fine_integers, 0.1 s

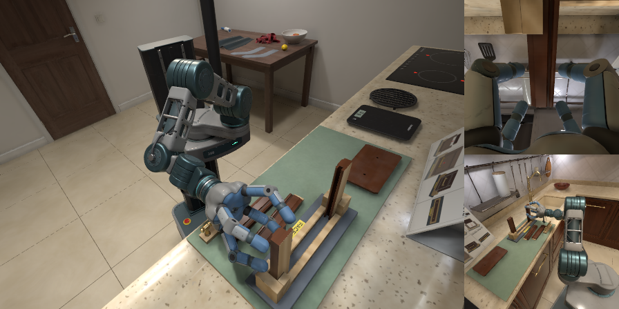R 714 -126 1104, 97 23 -2, -15 69 71, 79, tips 0 -49 157, 48 0 157, 0 49 157, -48 0 157. Base. Camera 899 -276 1500, -70 34 -63, 50 86 -9
71402,-12584,110426,4499,15879,7933,7854,0,-4851,15726,4805,0,15705,0,4904,15732,-4828,0,15728,0,0,0

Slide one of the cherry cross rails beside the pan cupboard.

69455,-13091,112248,4887,17277,7467,7823,0,-4827,15723,4813,0,15697,0,4951,15733,-4813,0,15732,11,0,-1
